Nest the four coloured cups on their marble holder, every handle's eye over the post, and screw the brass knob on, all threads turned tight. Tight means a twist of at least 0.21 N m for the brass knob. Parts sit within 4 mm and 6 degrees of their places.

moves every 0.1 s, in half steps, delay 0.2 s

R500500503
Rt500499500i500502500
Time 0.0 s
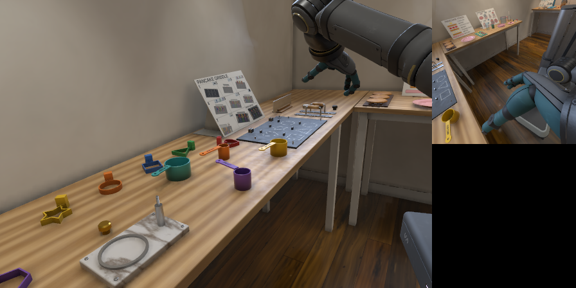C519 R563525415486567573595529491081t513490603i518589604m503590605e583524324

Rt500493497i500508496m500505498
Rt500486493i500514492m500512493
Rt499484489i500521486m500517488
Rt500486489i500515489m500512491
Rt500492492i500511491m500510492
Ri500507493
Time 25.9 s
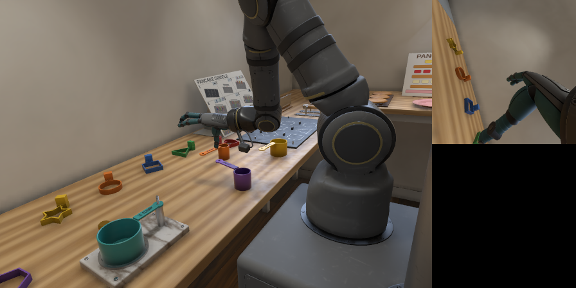C519 R483559441446566552422438498081t513480598i519598599m504599599e523480374

hold
hold
hold
R516504515494506495500t500508501i500497501m500497500
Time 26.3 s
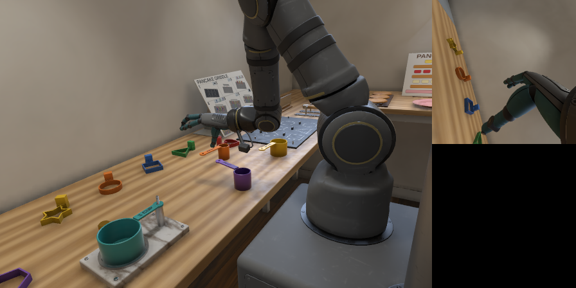C519 R483559441446566552422438498081t513489603i520590604m505590605e523480374

R538508529487514490500t500513501i500492501m500491500
R564512551479522484500t499516501i500489501m500488500
R582514565472528481500t499514500i500488500m500488500e514496508
R596516575467532477500t500513500i500489500m500488500e510500513
R602518580463534477500t500512500i500489500m500488500e503506520
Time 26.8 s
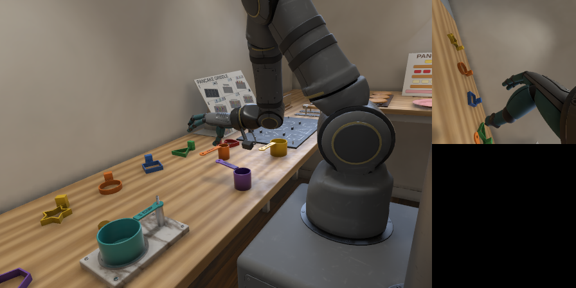C519 R488560445452572551419442506067t513501604i520581606m505582605e525479374

R607518584463534477500t500507500i500489500m500488500e497512530
R606518586463534477500t500505500i500494500m500495500e489522542
R607520587461532478500t500502500i500495500m500495500e484532553
R606520586459530479500i500498500m500499500e483542565
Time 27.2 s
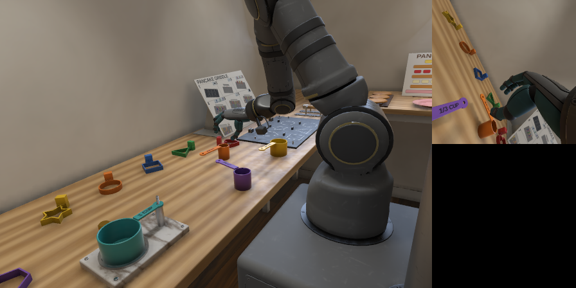C519 R505564457471586542416456532039t513516604i520567606m505567605e525480378

R603520583460528480500t500506499i500496499m500496499e489550574
R599520578461526483500t500500499i500499500m500499500e495556579
R590518571465524486500t500504500i500497500m500497500
R578516562470520487500t500497500i500500501m500499500
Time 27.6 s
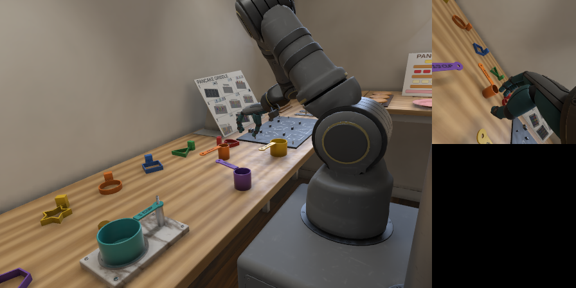C519 R524568471489597524419477555031t513518604i520562605m505563605e523487388

R562514550474514491500t500498501
R550510540480512493500
R532506524488508496500i500500499
hold
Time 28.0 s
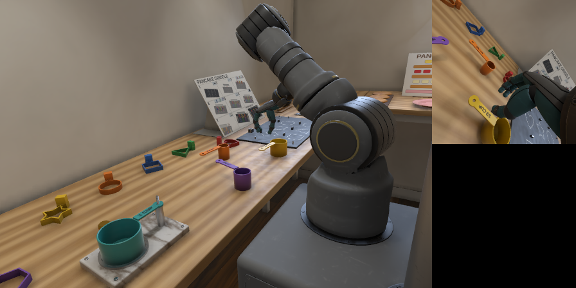C519 R538571481498600505426495567030t513519604i520561606m505561605e524496401

hold
R500500500
hold
hold
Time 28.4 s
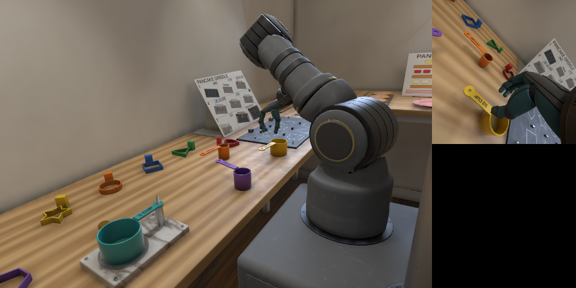C519 R542572484500600500428500569031t512518605i520561605m505561605e526499405

R500520500
R500538497
R500554497
R500554497
R501548498
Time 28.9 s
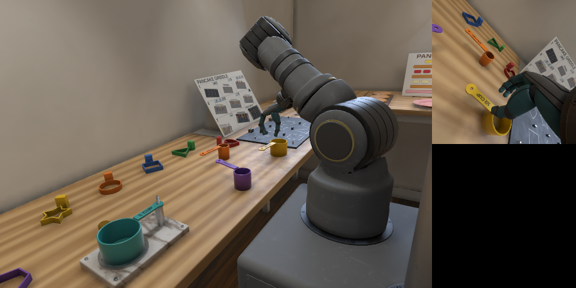C519 R542575484500600500428500569031t513518605i520561605m505561605e526500405

R500538500
R500524500
hold
hold
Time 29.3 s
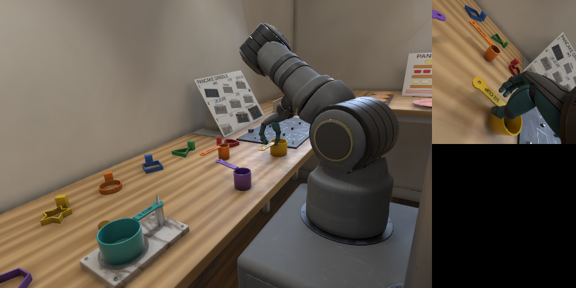C519 R542583484500600500428500569031t513518605i520561605m505561605e526503407

hold
Rt500504500i500498501m500498501
Rt500506500i500496501m500496501
Rt500506500i500495500m500495500
Rt500505500i500493500m500494500
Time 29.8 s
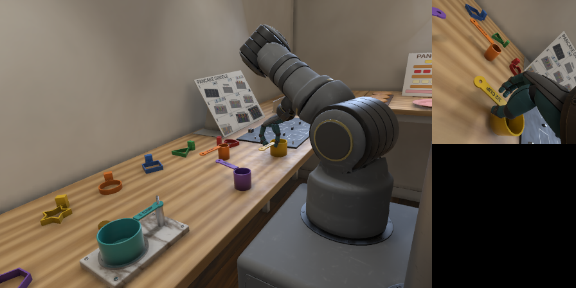C519 R542584484500600500428500569028t513519605i520560606m505560605e526504408

Rt500505500i500493500m500494500
Rt500505500i500494500m500495500
Rt500500499i500498499m500494499
Rt500506498i499496498m500498498
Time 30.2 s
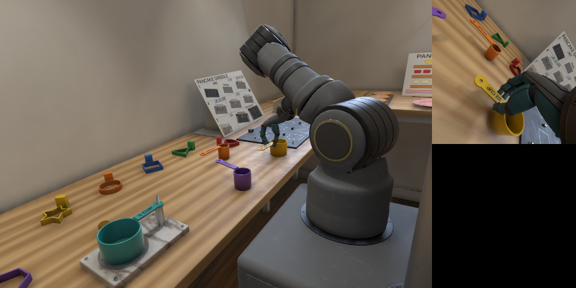C519 R542584484500600500428500569016t513525605i520554606m505554606e526504408

Rt501512496i499495498m500496498
Rt502517495i499493498m500495497
R500496500
R500480500t501514496
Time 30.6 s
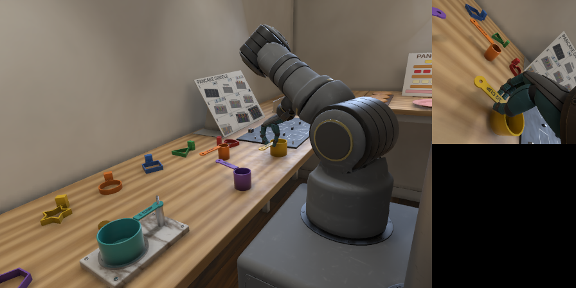C519 R542584484500600500428500569014t513525604i520552605m505552605e526504408

R500458500
R498428499
R498402499500498500500
R492384494500492500500
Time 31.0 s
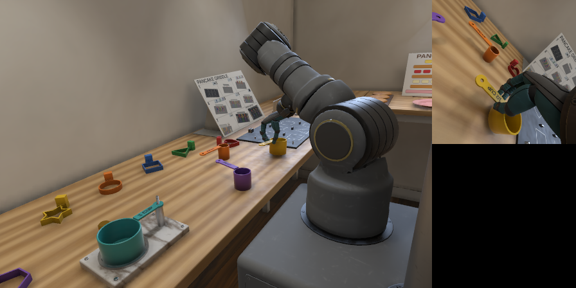C519 R542580484500600500428500569013t512526604i520552605m505552605e526503407

R481380485500482500500e499458464
R461408465500464500500
R442444448501446498500
R428474435501434498500
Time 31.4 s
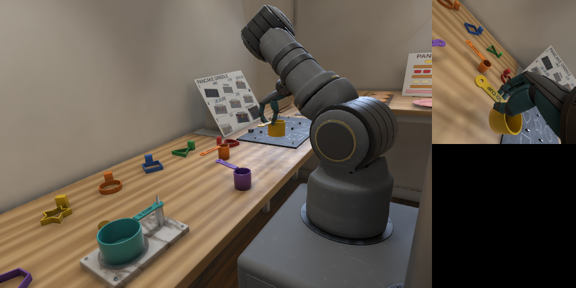C519 R540561482500600500424500565013t512526604i520552605m505552605e527496402

R425488433501430498500
R422494433500428500500
R421496432500428500500
R422496431500426500500t503514496
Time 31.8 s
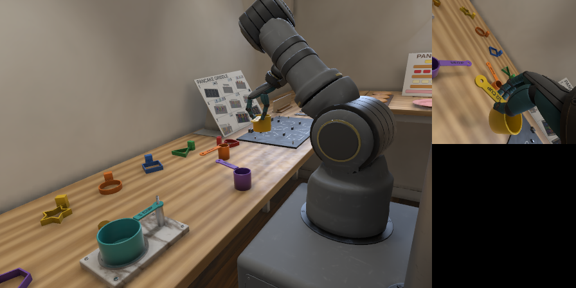C519 R529556472501600502406500533013t512526604i520552605m505552605e525491396

R422496431502426501500
R424496432502426501500
R424496432502428501500
R424494432500428500500
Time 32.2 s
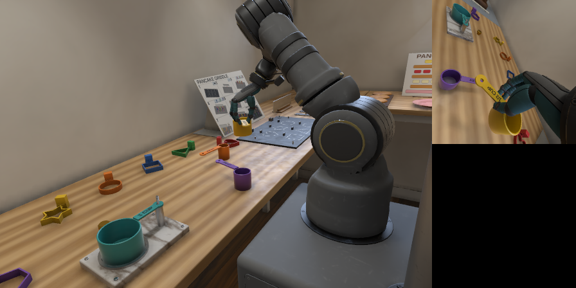C519 R516555460500600503400500491013t513526604i520552605m505552605e523489392

R424494432500428500500
R424496432500428500500
R425496430502428501500
R429496425502428501500
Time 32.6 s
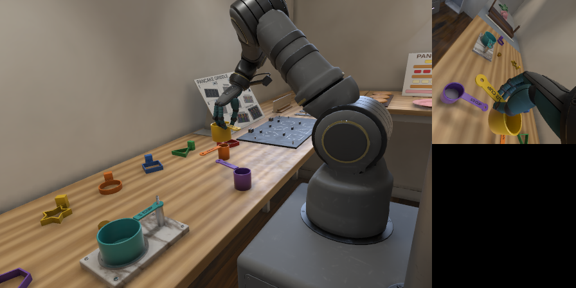C519 R503555449499600503413500450013t513526604i520552605m505552605e521488388

R431498422500428503500
R437500417500428503500
R441502412499428502500
R443502409500428503500e479500459
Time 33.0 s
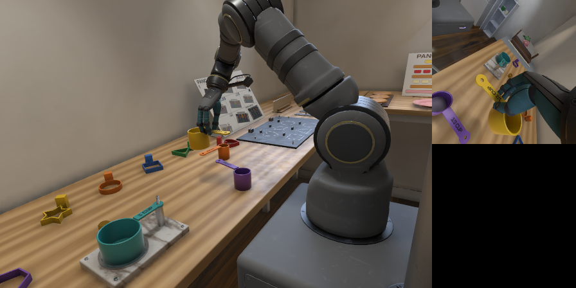C519 R492554438497600503437501422013t513526604i520552605m505552605e517488384

R443502406500430500500
R443504406500430503500
R444504405499428502500
R446504406499428502500
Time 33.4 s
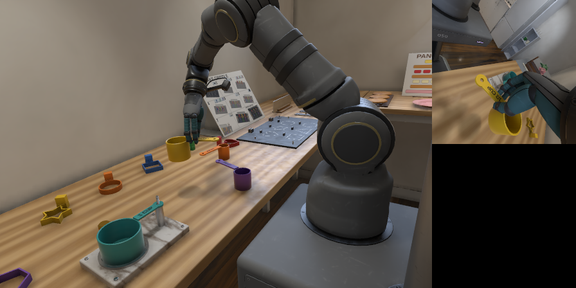C519 R481555421495600502480500402013t513526604i520552605m505552605e514487377

R446504406499428502500
R446504406499428502500
R446502406499428502500
R446504406499430502500
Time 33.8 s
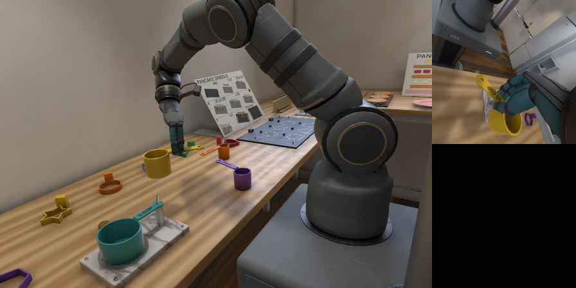C519 R471556404493600499522500402013t513526604i520552605m505552605e511488371

R445504408498430503500
R447504412498432503500
R452504418498438503500
R459516431499448502500
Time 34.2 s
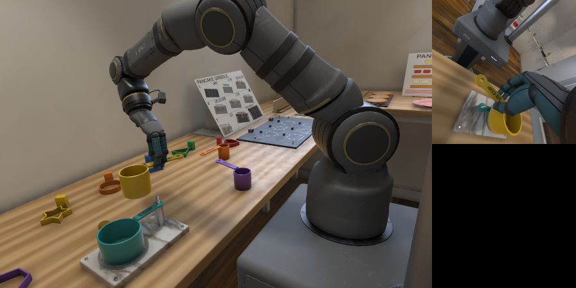C519 R462556388493600495560500420013t513526604i520552605m505552605e507490364

R470530447499460502500
R481540468499474502500
R491540486
R498528496t501514496
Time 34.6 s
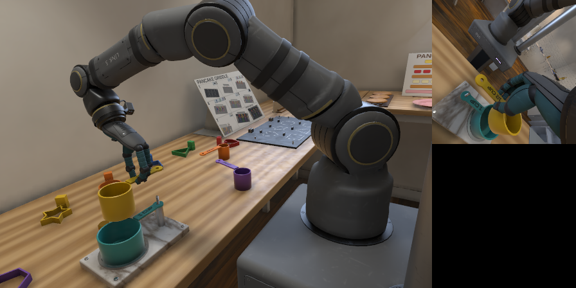C519 R455560377495600493581500441013t513526604i520552605m505552605e503494359

hold
R502504501500500500500
hold
hold
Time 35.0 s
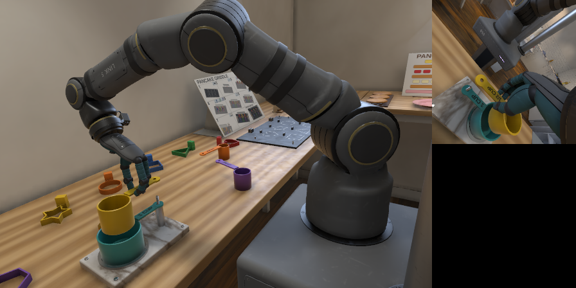C519 R454564375494600492583500444013t513526605i520552605m505552605e501496358

hold
R500508503500504497500
R499518502501506496500
R499528502
R499532502
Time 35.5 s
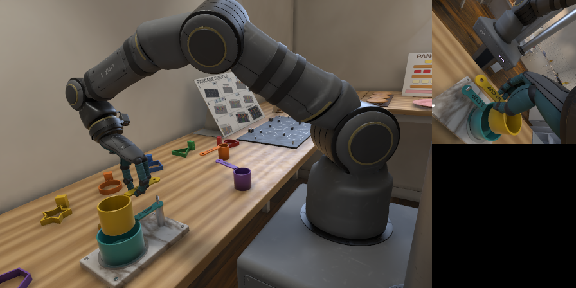C519 R454565375495600493583500444013t513526605i520552605m505552605e501496359

R500530503500498500500
R500528503
R500522503500496500500
R500516503
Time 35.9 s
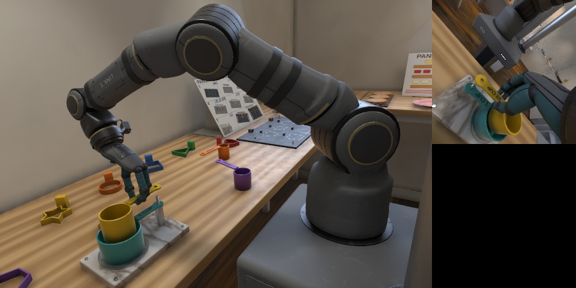C519 R454570376497600493582499442013t513526605i520552605m505552605e499499359

R500510503
hold
hold
hold
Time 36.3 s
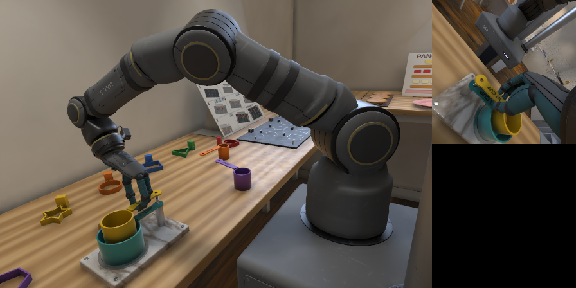C519 R454573376497600493583499444013t513526605i520552605m505552605e498500359

hold
R502500501499500502500
R502506501
R502512501
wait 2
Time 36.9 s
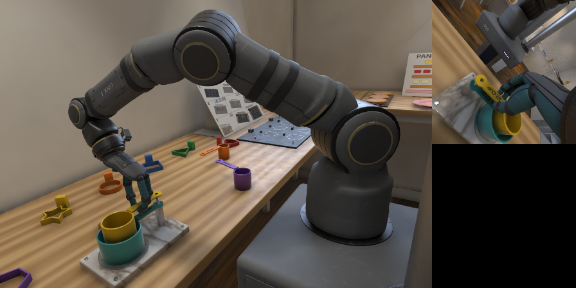C519 R454574376496600493583499444013t513526605i520552605m505552605e498500359

hold
hold
R500508500
R502516501
R502522501
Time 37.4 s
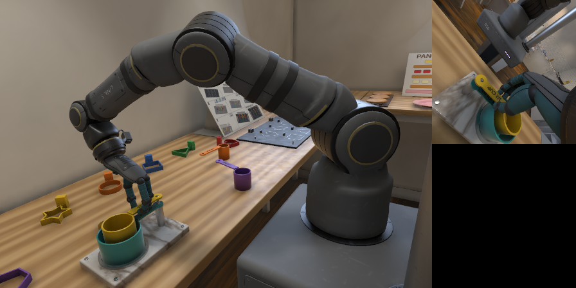C519 R454575376496600493583499444013t513526605i520552605m505552605e497501359

R502520501
hold
R502506501
hold
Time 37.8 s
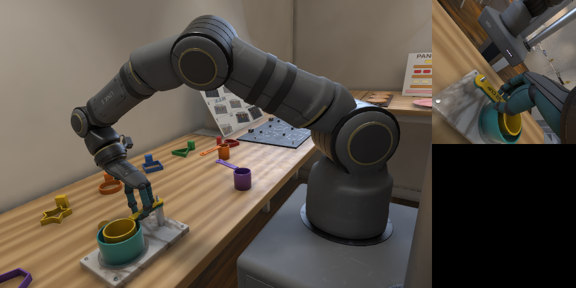C519 R454579376496600493583499444013t513526605i520552605m505552605e497502359

hold
R502502501t501511497i499495499m500496499
Rt500504499i500498499m500499499
Rt500499500i500501500m500501500
R500496500t500499500i500501500m500501500
R500476500t500498500i500502500m500502500
R502452504502498501500t500498500i500503500m500503500
R513436522515488504500t500495500i500506500m500506500
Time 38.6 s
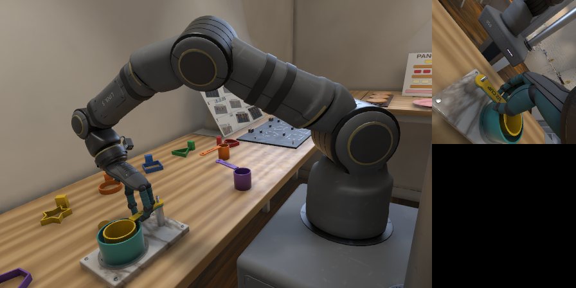C519 R454579376496600493583499444016t513524605i520553606m506553605e496502359

R524434544530478510500t500494500i500507500m500506500
R538446566545466517500e548442446
R545460580554458521500e557442428
R550472586558452526500e563450410
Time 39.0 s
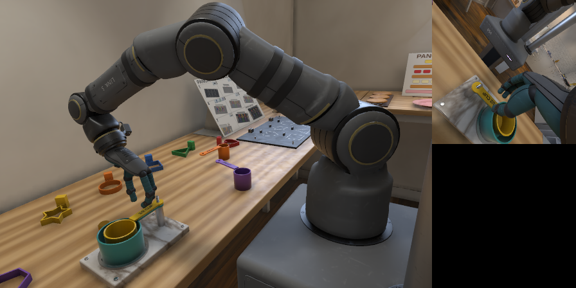C519 R455572377495600497585503447024t513521605i520558606m506558605e500497357

R552476587557448531500e568462398
R553476588555444534500e573476395
R554474591552442534500e574482403
R559478595545440534500e573482430
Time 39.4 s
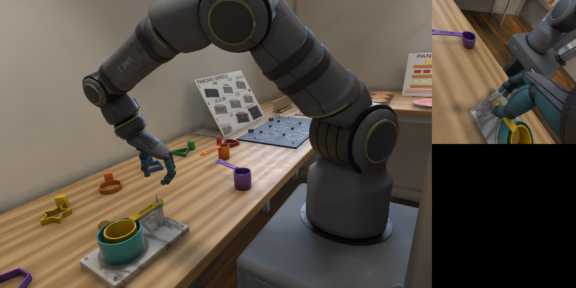C519 R462565393476593526593530477031t513518605i520561606m506561605e510488344

R565484602534438528500e563478463
R578496605514442508500e532480504
R588508605497450485500e495486539
R594520601483458459500e452504559
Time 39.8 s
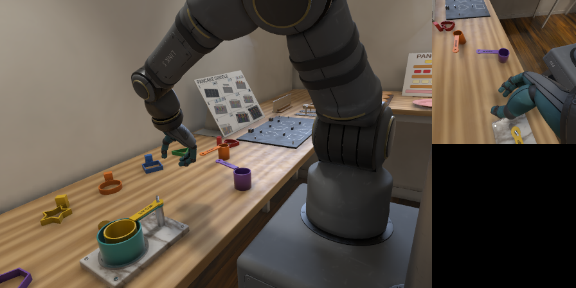C519 R471561409448578535585549519031t513518605i520561606m506561605e522484331

R595528597478460443500e423526565
R591532589478462436500e404550557
R584532581481462435500e401568548
R575528570488466440500e411576538
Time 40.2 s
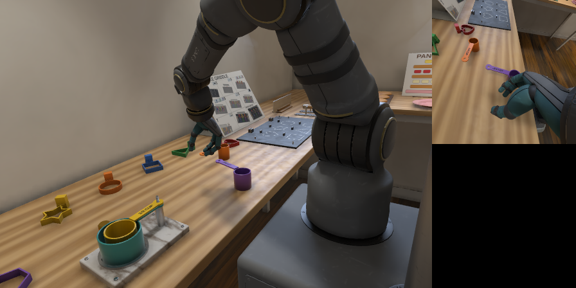C519 R486564425454587516584537540031t513518605i520561606m506561605e517484339

R564526558493468450500e425576526
R552520547497472458500e443568515
R539516537499478469500e457558510
R525508524500486480500
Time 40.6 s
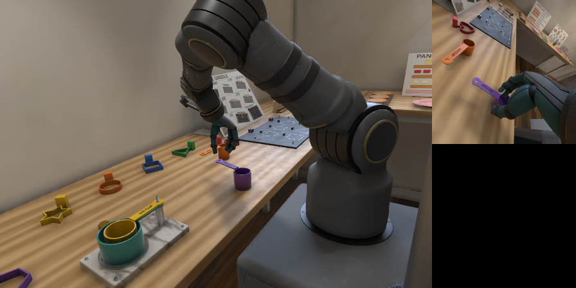C519 R499569436482598502584514553031t513518605i520561606m506561605e502495347

hold
hold
hold
hold
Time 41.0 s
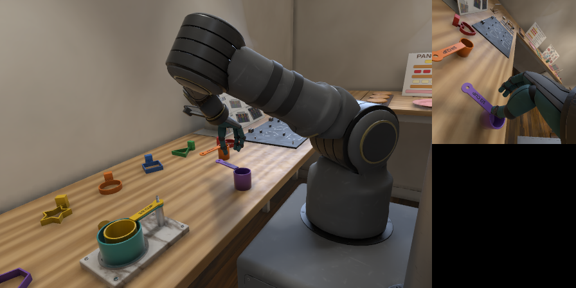C519 R506571441500600500578500563031t513518605i520561606m506561605e497503348

R499520502e490518497
R499540502e481534498
R500554500e474550498
R500554500e477550497
R500548500e483540499
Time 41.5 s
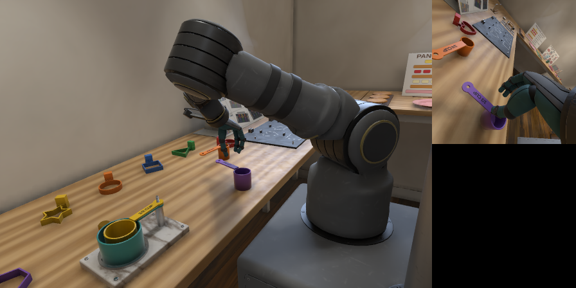C519 R506574442500600500578500563031t513518605i520561606m506561605e495505348

R500538500
R502524501
hold
hold
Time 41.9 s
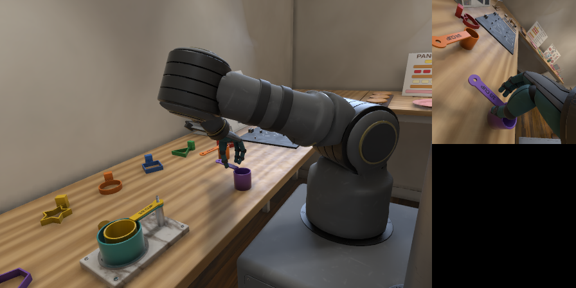C519 R506583441500600500578500563031t513518605i520561606m506561605e492512348

hold
R499500502
hold
Rt500507500i500494500m500495500
hold
Rt500506500i500494500m500495500
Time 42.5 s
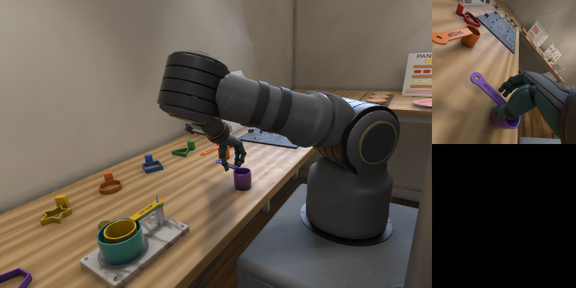C519 R506584441500600500578500563031t513518605i520561606m506561605e492513348

Rt500505500i500494500m500495500
Rt500505500i500494500m500495500
Rt500505500i500494500m500495500
Rt500504499i499497499m500499499
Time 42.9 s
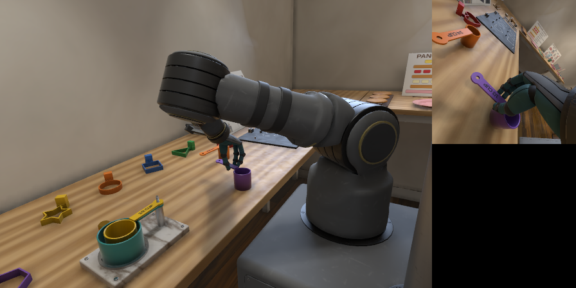C519 R506584441500600500578500563016t513525605i521554606m506554605e492513348

Rt501509497i499496498m500497498
Rt502515495i498494497m499495497
Rt502516495i499493498m499494498
R502488501t502514495
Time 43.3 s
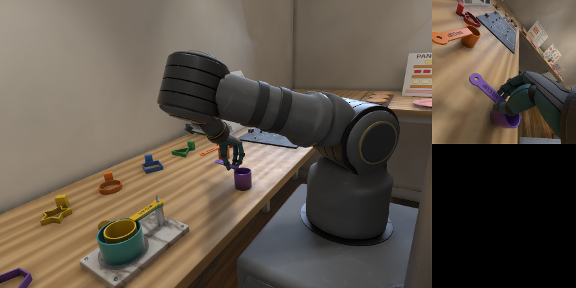C519 R506584441500600500578500563014t512526605i520552606m506553605e492513348

R502470501i499492498m500494498
R502442501e505490486
R500416500e506492482
R495394496500502500500
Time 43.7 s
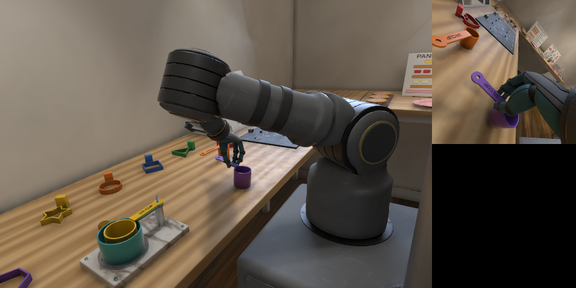C519 R506581441500600500578500563013t513527604i521552606m505553605e492512348

R487382488500508500500e509492479
R469394469498520499500e500510477
R442422444498534499500e494528475
R421454422497548498500
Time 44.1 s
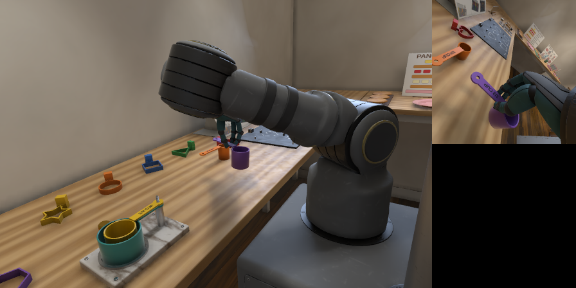C519 R505564440500600500579500561013t513527604i521552606m506553605e494510345

R409476411497554498500
R407488407497558498500
R407494404496558499500
R408496400496558499500
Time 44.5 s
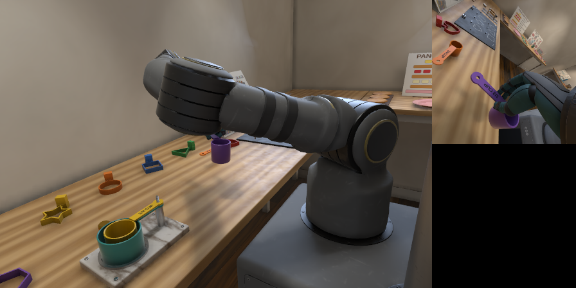C519 R492555427501600499592500539013t513527604i521552606m506553605e493515341

R412498398496560499500
R418502397494560501500e502484514
R425506397494558501500e517440523
R429506395494556501500e533406535
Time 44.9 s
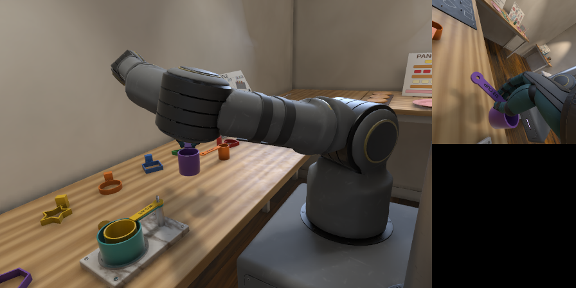C519 R478555413501600498599500510013t513527604i521552606m506553605e492517341

R430506391494556501500e539402547
R431504390496556502500e532424550
R434504392496554502500e523452540
R443508404496548502500e510478523
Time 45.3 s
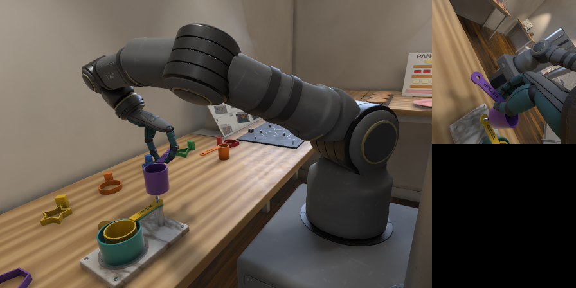C519 R464556393500600496596499473013t513527604i521552606m506553605e495506346

R452520421496540502500
R465530443498530503500
R480540467499518502500
R491534486
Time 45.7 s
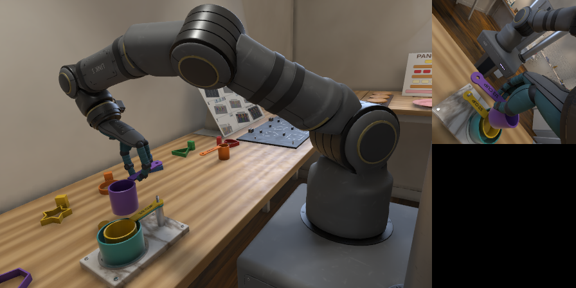C519 R455558377498600495586499449013t513527604i521552606m506553605e498500350

R498522496
hold
hold
hold
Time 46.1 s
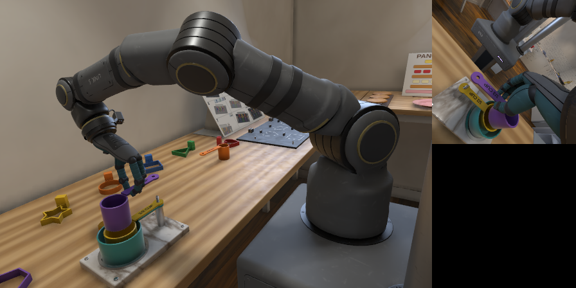C519 R453563374497600495583500444013t513527604i521552606m506553605e497502350

R500508503495506496500
R499518504493510492500t501513496i498492497m499493497
R501528506494510491500
R501534506
R500534503498500499500
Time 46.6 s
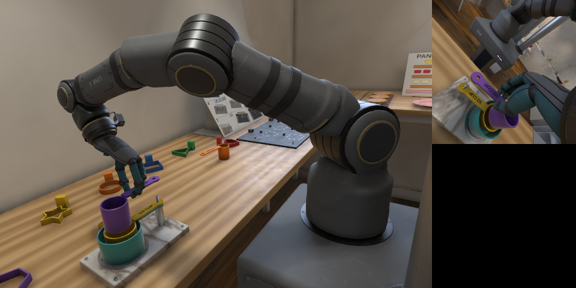C519 R453565374499600493582497442013t513527604i520552606m505553605e496504351

R499534502
R499526502
R499522502500498500500
hold
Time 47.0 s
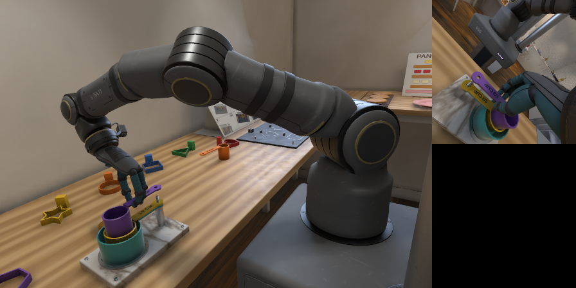C519 R453571374501600492580494441013t512527604i520552605m505553605e494507352

hold
R502500501
hold
hold
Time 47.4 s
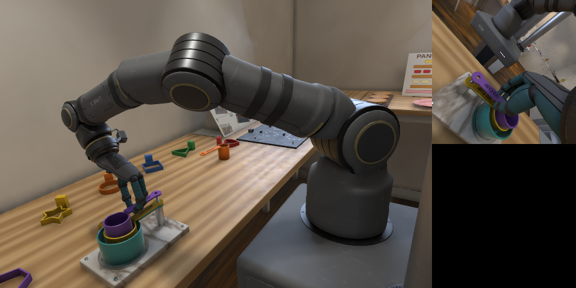C519 R452574374501600492581494441013t512527604i520552605m505553605e493508352

R503500502500498503500
R503502502
R503506502499498504500
R502510501500500503500
R502508501
hold
